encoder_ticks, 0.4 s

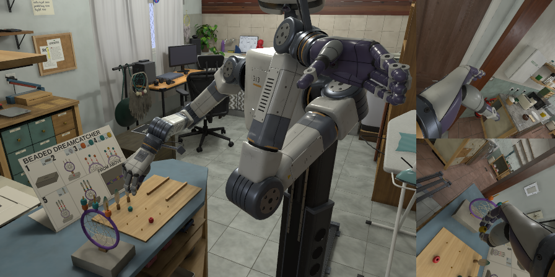R joints 14 48 -32 122 26 -61 9, 502 -213 1039, 26 -16 -95, 81 58 12, 11, tips 13 33 124, 24 59 126, 6 59 125, -11 42 56, -22 42 51. L joints 61 6 4 139 -70 -106 54, 383 452 1522, 77 56 -30, 55 -82 -13, 96, tips 15 12 123, 21 -106 124, 4 -106 125, -13 -107 122, -28 -104 102. Torso joints 890. Base. Camera 764 723 1620, -47 -79 -39, -86 51 -1
2209,2590,1682,3442,2344,1355,2149,11,13,33,124,24,59,126,6,59,125,-11,42,56,-22,42,51,2744,2113,2099,3626,1251,845,2664,96,15,12,123,21,-106,124,4,-106,125,-13,-107,122,-28,-104,102,890,0,0,2048

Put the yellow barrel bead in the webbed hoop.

2420,2483,1648,3315,2433,1257,2077,0,16,41,122,23,54,124,6,56,124,-10,42,56,-22,42,51,2744,2113,2099,3626,1252,846,2664,96,15,12,123,21,-106,124,4,-106,125,-13,-107,122,-28,-104,102,890,0,0,2048
